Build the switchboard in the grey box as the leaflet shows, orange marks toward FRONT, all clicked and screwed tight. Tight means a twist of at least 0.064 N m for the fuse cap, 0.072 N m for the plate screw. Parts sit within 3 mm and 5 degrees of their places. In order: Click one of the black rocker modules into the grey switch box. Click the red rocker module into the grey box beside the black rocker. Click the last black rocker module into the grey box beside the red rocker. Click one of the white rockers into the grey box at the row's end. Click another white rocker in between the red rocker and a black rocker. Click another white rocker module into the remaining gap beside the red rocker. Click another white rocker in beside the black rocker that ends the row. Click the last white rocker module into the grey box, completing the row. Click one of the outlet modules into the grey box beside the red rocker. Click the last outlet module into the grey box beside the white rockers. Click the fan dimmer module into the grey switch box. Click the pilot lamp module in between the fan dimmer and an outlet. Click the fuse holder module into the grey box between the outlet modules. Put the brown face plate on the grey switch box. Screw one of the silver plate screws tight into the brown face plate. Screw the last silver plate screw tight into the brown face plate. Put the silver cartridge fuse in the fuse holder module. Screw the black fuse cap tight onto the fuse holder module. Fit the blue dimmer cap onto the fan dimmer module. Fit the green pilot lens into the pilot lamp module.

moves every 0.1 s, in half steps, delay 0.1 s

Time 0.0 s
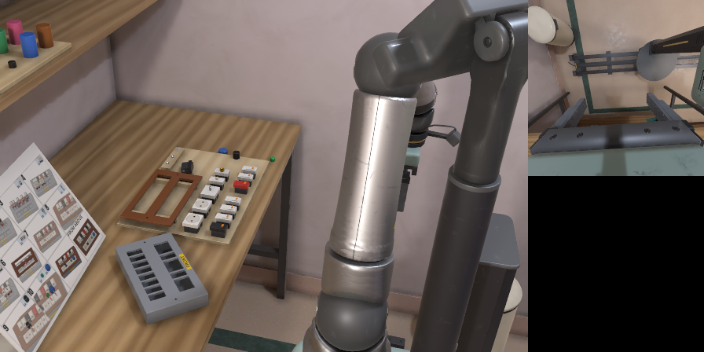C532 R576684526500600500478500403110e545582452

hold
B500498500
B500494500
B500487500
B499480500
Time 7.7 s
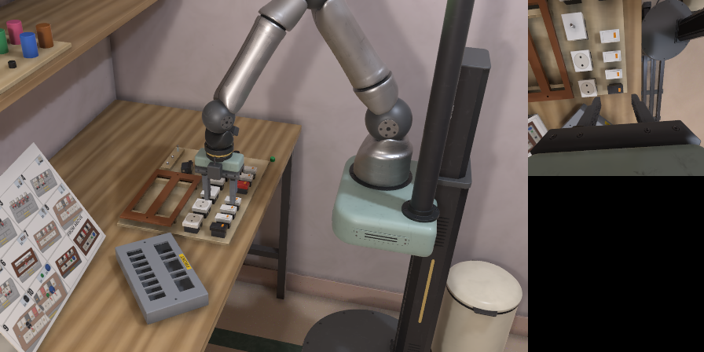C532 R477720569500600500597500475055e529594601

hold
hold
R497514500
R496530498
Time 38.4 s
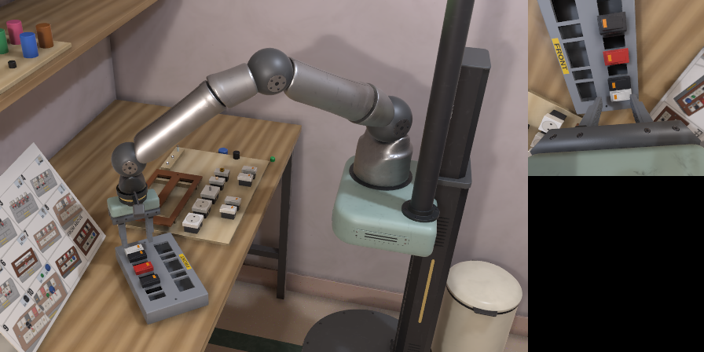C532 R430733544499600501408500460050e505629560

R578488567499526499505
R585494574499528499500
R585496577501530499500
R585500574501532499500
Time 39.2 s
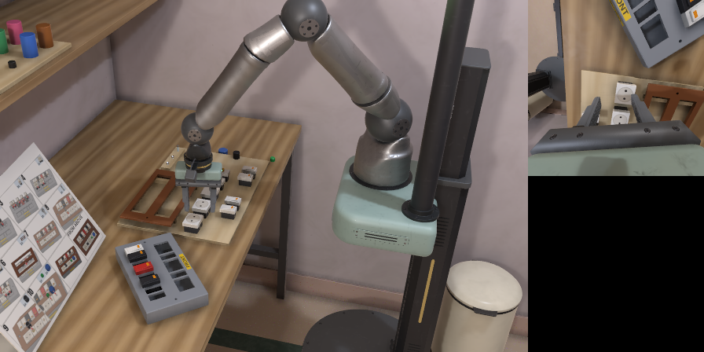C532 R466730575499600500400499504055e523603571

R571510562500524497500
R552514544499522499500
R531518528500518500500
R515514513501510499500
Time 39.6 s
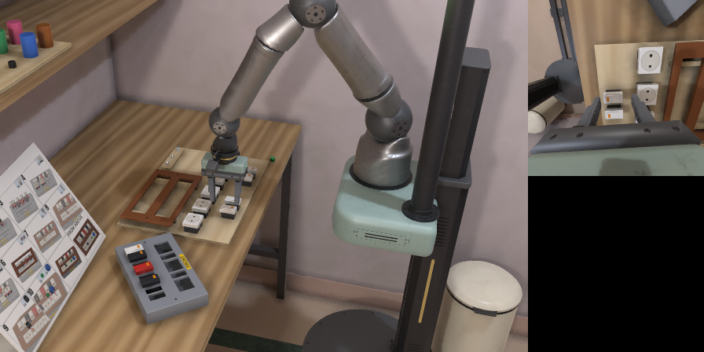C532 R479733587500600500402500522055e527597578

hold
hold
hold
R500514500
R500526500
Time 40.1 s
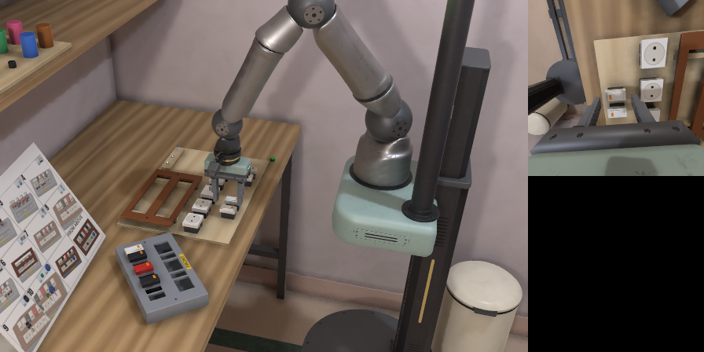C532 R481734588500600500403500524055e526598578

R500530500
R501526501
R500516500
R501506499499500501460
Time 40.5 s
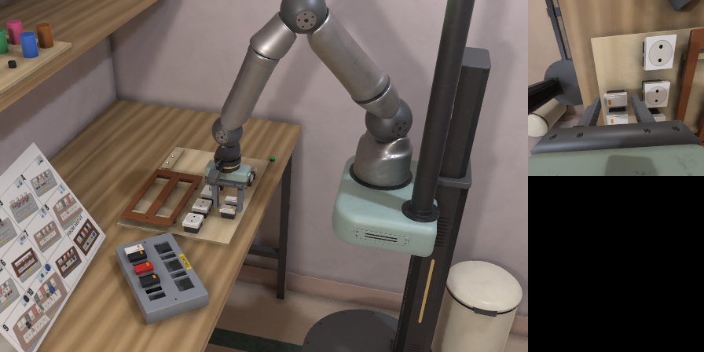C532 R481740588500600500403500524055e522601578

R500500500500500503460
R499500501500500500460
hold
hold
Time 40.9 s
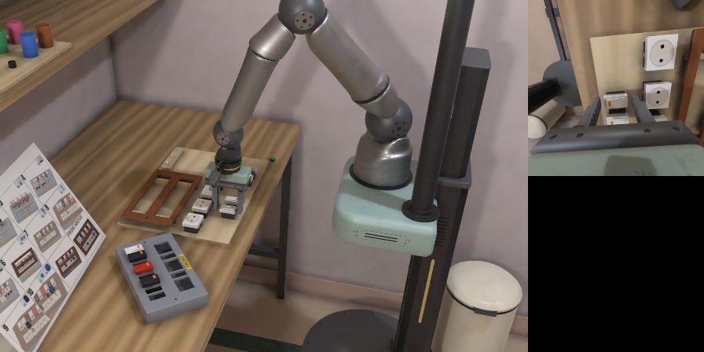C532 R481740588500600500403500524055e521601579

R501500501501500501460
R500498500
R500488500
R497476497
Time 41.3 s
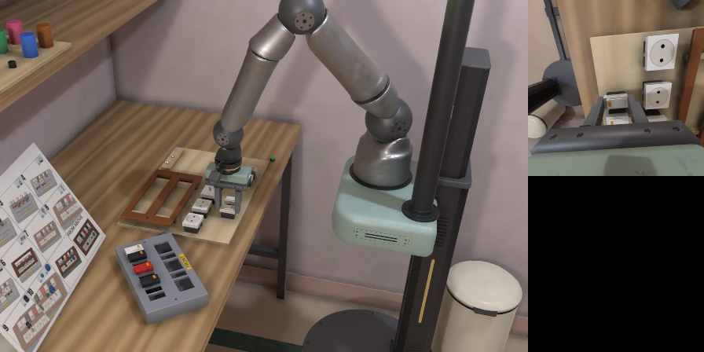C532 R481740588499600500403499524041e522601578

R488458484499490499500
R473444465500478500500
R450454440500472500500
R432472418500472500500
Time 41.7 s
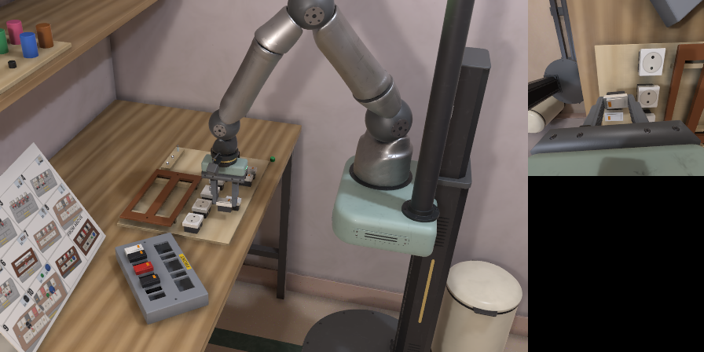C532 R478732585499600500401499516041e527597577

R421490409501470499500
R422496406500468500500
R422500406499468501500
R423500408499468501500
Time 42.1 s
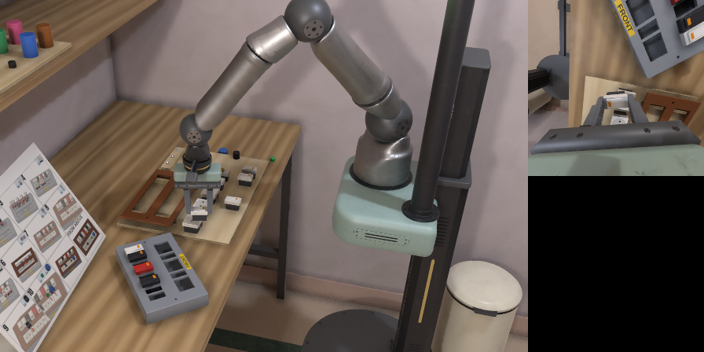C532 R461728565500600500400500493041e523603568

R423502405500470500500
R422502406500472500500
R426504411499476501500
R432510418499478501500
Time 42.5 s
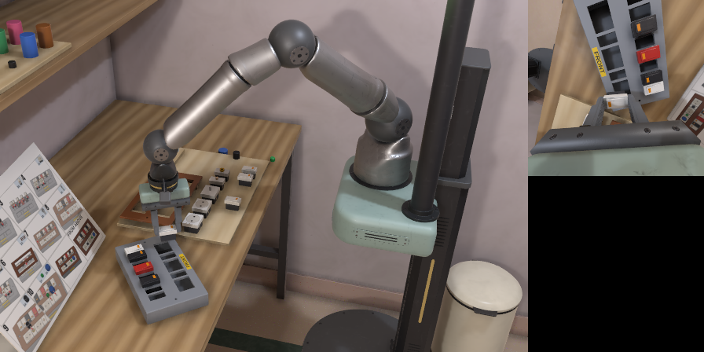C532 R444728545501600501405501470041e515615560

R450516440499480501500
R468520462499482501500
R485512484
R496504496500496500500
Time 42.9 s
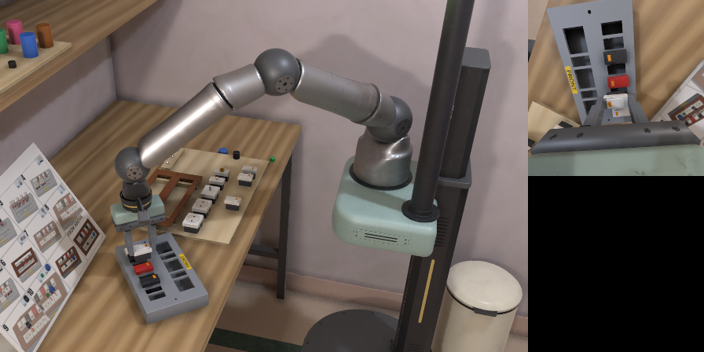C532 R433731532500600500410500457041e508628555

hold
hold
R500508500500502500500
R500514500
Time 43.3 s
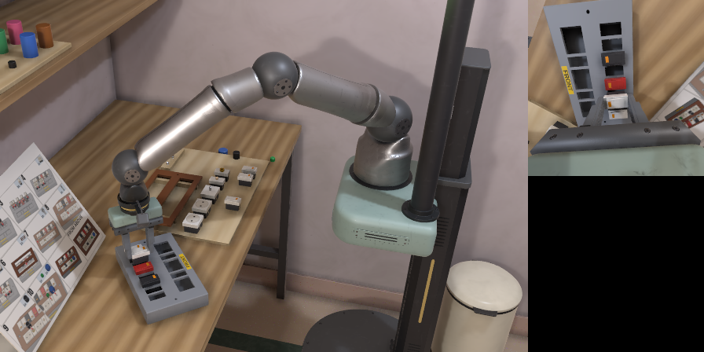C532 R432732530500600500411500454041e507629555

R500514500
R500512500
R500514500
R500520500
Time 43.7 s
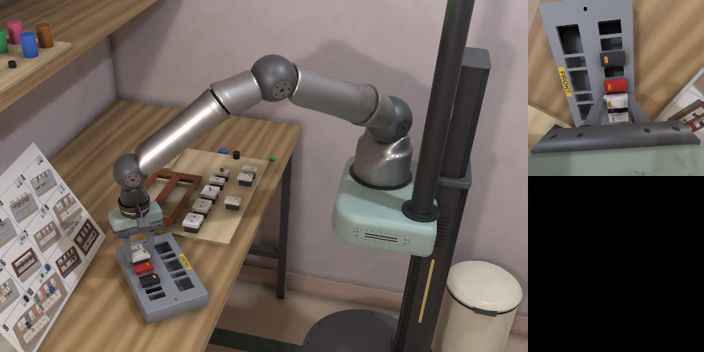C532 R432734530500600500411500455041e507631555

R500522500
R500526500
R499526501
R501532501
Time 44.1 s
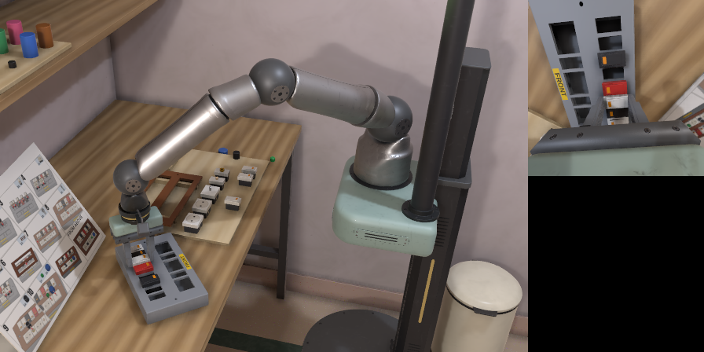C532 R432738530500600500411500455041e506633554

R500530500500500500500
hold
hold
R500514500
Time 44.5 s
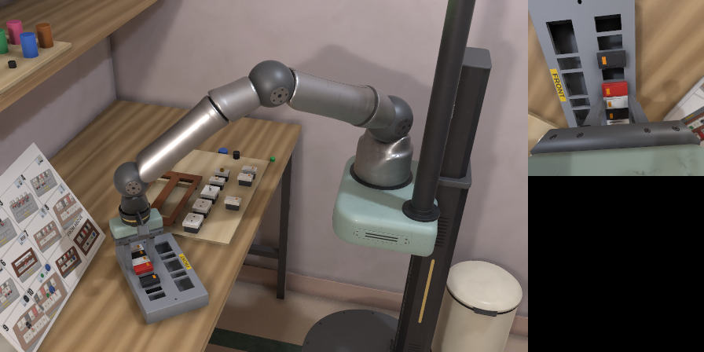C532 R432739530500600500411500455041e505634554

R500506500500500500510
R500504500
hold
hold
R499498501
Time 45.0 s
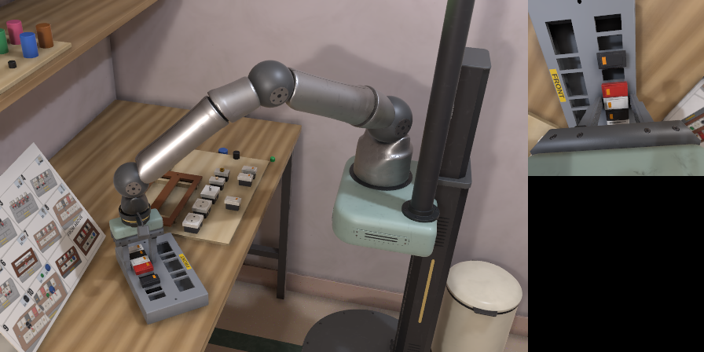C532 R432740530500600500411500455051e505634554

R499484501
R503466506500502500500
R522458526500512500500
R542462554500522500500
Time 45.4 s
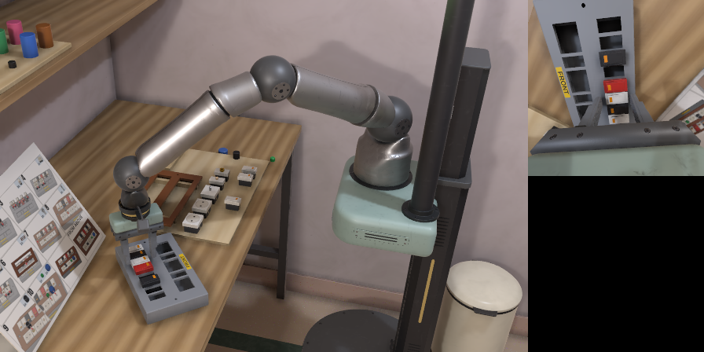C532 R433735532500600500410500456051e506631555

R561474580500524500500
R571488598500524500504
R577496603500528500500
R578500605501532499500
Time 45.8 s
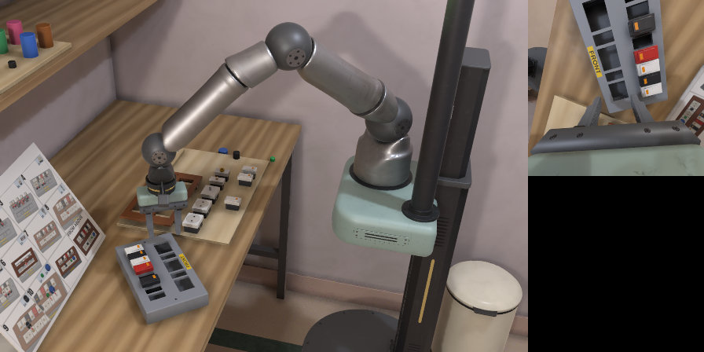C532 R447730550499600499403499474055e514615561

R578500605501534499500
R578500605501534499500
R578500605501530499500
R578502602500528500500
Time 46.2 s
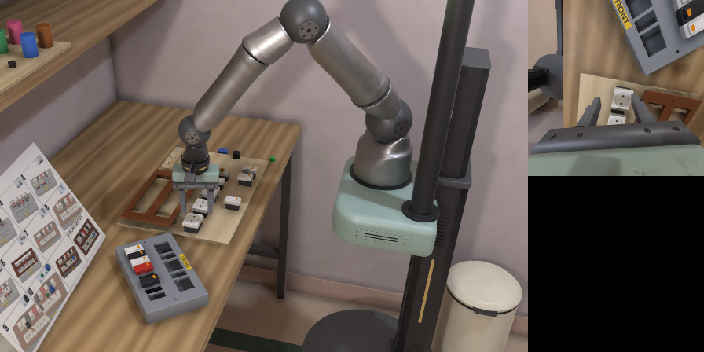C532 R464730573499600500400499499055e522603570

R575504602500526500500
R569508595500524497500
R551516570500520497500
R534520542500516500500
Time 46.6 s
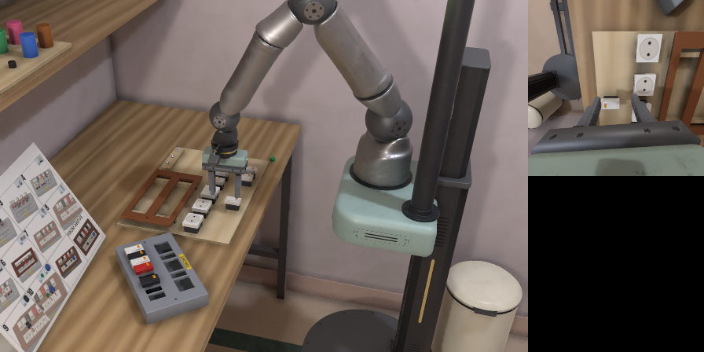C532 R480732594500600500402500519055e527597581

R518512522500510500500
R505504506
R500502500501500499500
hold
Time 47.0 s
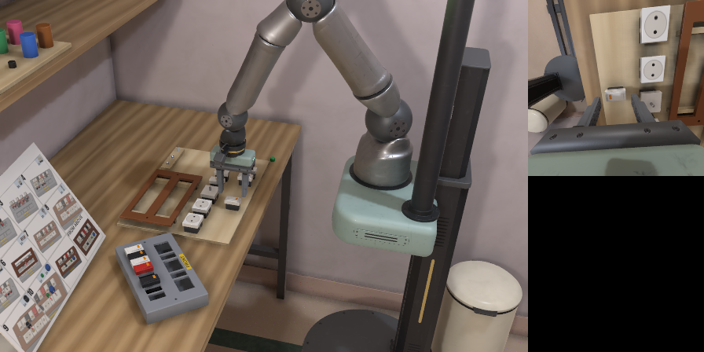C532 R483734598500600500403500525055e526597585

hold
R500512500
R500526500
R500530500
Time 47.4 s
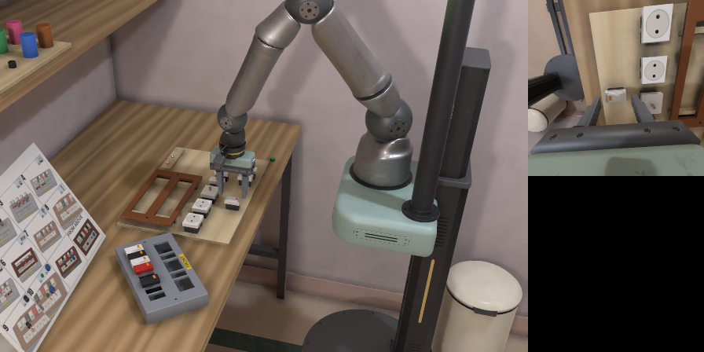C532 R483736598500600500403500524055e525597584

R501526501
R500516500
R500506500499500501460
R500500500500500503460
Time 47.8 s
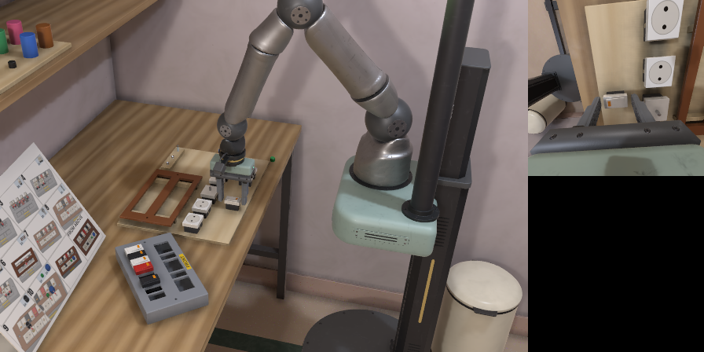C532 R483740598500600500403500524055e521601585

R500500500500500500460
R500500500500500500490
R500498500500500500490
R500488500500500500490
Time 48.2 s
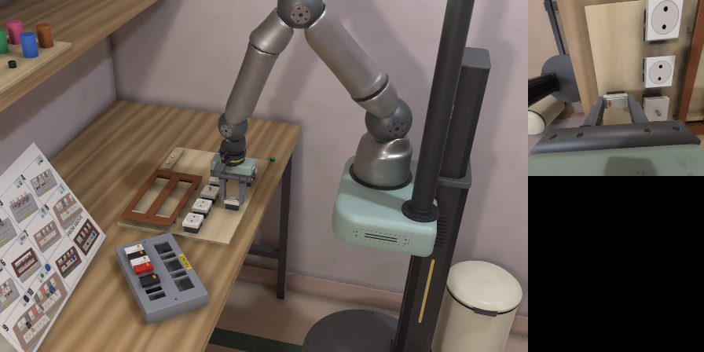C532 R483740599499600500403499524041e521600586

R497474497
R492450486500492500500
R483432467500482500500
R466440436501478499500
